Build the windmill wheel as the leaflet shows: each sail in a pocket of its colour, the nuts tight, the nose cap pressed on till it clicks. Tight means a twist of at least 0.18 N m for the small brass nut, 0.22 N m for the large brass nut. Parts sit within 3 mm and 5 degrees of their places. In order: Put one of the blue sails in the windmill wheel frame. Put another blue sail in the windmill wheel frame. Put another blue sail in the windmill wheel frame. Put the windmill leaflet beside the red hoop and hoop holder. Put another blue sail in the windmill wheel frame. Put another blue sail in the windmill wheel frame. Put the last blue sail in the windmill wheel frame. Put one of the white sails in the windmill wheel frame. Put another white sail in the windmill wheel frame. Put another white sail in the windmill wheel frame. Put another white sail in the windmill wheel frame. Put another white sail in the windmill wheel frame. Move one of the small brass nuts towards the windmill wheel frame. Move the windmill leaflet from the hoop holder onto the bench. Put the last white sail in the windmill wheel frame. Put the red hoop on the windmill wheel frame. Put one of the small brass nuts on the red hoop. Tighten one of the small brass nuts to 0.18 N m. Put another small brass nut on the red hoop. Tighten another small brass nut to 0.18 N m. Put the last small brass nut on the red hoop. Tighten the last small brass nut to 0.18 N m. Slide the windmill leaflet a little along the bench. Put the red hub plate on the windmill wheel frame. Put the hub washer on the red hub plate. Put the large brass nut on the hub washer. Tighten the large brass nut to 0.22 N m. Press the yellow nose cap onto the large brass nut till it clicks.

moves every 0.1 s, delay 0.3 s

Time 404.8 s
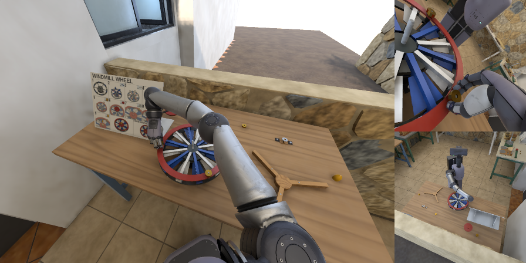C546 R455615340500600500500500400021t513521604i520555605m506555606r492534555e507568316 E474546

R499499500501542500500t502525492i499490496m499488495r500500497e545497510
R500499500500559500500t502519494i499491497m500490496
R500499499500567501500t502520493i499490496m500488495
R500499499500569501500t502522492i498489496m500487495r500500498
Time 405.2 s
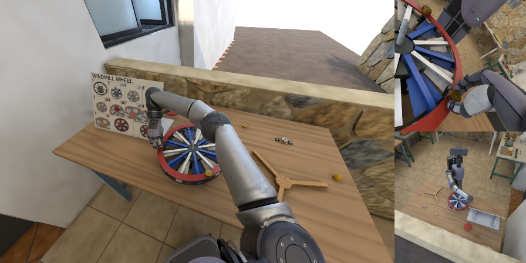C546 R455615341501600501481501402018t513524604i520554605m505555605r492534554e513568318 E474546

R500499499500569501500t503524491i498487496m499486494r500500498
R499499499499569501500t503524490r500500498e553478489
R499499499499568501500r500500498
R499499499500565502500r500500498
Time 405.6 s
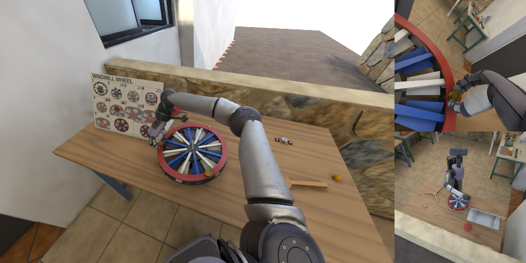C546 R455615341502600501419502442017t512524604i521554605m505554605r492534551e534564319 E474546

R498499498500561501500
R498499498500557501500
R498499499500554501500r500501499
R499499499500553501500
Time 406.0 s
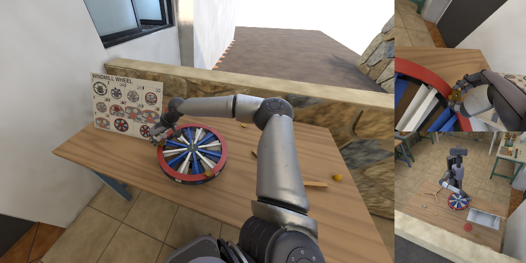C546 R455615341502600500401502512016t513525604i521554605m504553605r492534549e543551314 E474546

R500499499500554500500
R500498500500555500500e418452439
R500498500501559500500t506525491m501488495r500501499
R500499501501563500500e436491459
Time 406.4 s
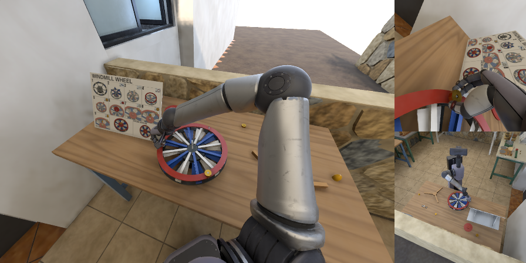C546 R454615340500600498426501567015t510524604i521553605m504553605r492535548e527528300 E474546

R500499501501567500500
R500499500501569499500t505525490i496488495r500501500e454513485
R499499500501569499500
R499499499500569499500e467526509
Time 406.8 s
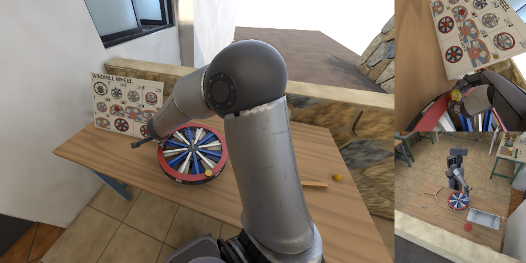C546 R455615341499600498485501599016t512524604i521553605m505552605r492536547e505521285 E474546

R499499499500569499500t504527489m500491495e474532520
R499499499500569500500e481537530
R499499499500569500500e482542530
R500499499499569500500
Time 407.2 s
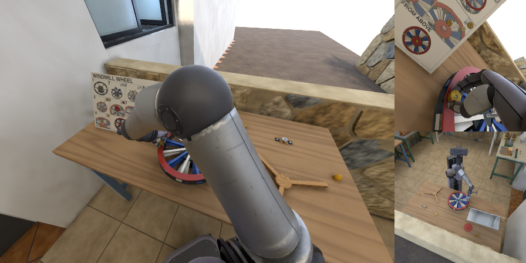C546 R455615341499600500559501581017t513523604i519553605m505552605r492536547e493528286 E474546

R500499499499569499500
R500499499499568499500
R500499499499556499500
R500499499499536500500
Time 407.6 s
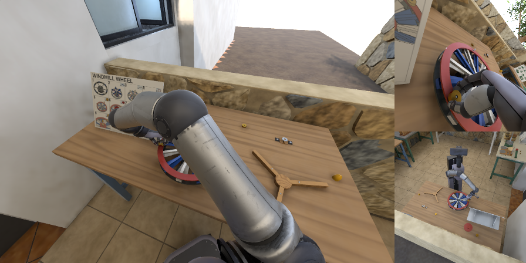C546 R455615341498600501597501525017t511523604i519553605m505553605r492536547e489538292 E474546

hold
hold
Rm500488495
hold
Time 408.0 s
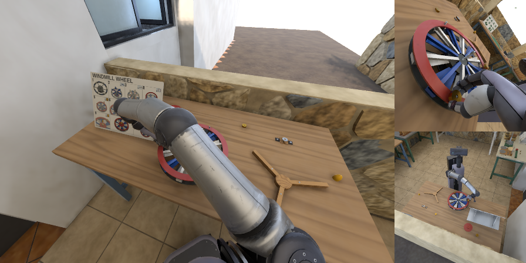C546 R455615341500600501595501468017t511524604i519553605m505554605r492536547e485551298 E474546

Rt505520493i499490496m500491496
Rt502507498i499497499m500497499
Rt500499500i500501500m500501500
Rt500498500i499502500m500502500
R500499499499496500500t500497500i500503500m500503500
R499500498499479500500t501497500i500504500m500504500
R499500498499458500500t501495500i500504500m500505500r500499504
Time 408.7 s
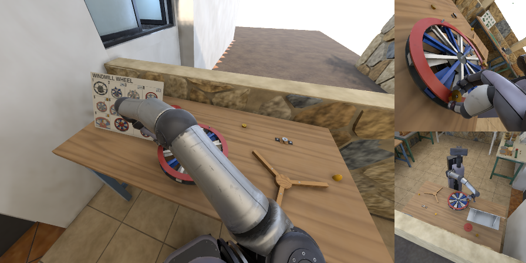C546 R455615341500600501594501465020t511522604i520555605m505555605r492536547e485552299 E474546

R499499498500442500500t501497500i500504500e507459479
R500498498500435500500m501502500r500499504
R500498498500433500500t501500500r500499504
R500499499500432500500r500499504e525458482
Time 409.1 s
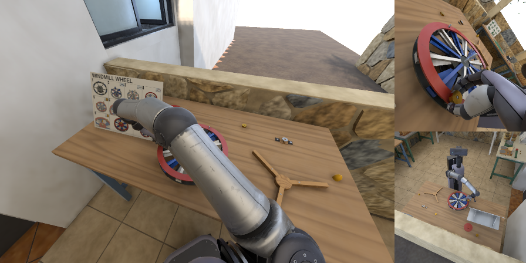C546 R455615341499600500600501491029t511518604i520559605m505560605r492536549e485545294 E474546

R500499499500433500500
R500499499500433500500
R499499498500433500500e538472495
R499499498500433500500
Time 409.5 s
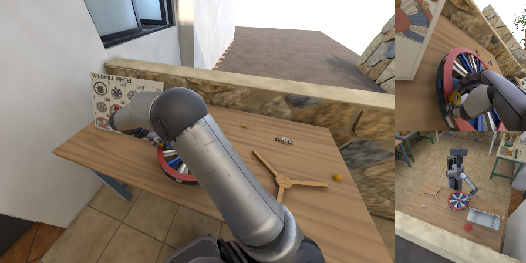C546 R455615341499600500578500563031t512517604i520561605m506561605r492534554e493531288 E474546

R499500498499433500500
R499500498499433500500e549492515
R499500498499435500500
R499499498500437501500e563514536
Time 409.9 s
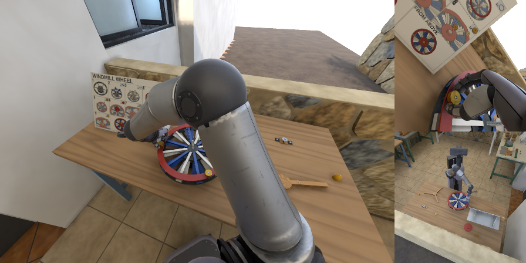C546 R455615341500600500513500599031t512517604i520561605m506561605r492534555e505523288 E474546

R499499499500442501500
R500500499500446501500
R500500501500450501500
R501499501501450501500
